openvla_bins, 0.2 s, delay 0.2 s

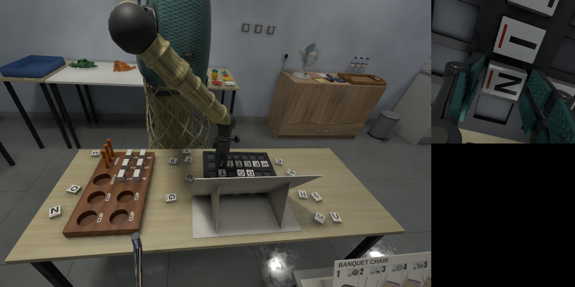R 25 92 1005, -9 80 59, 8 59 -80, 52. Base. Camera 705, 9 -80 -59

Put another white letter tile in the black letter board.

121 116 117 127 135 133 119 128 128 128
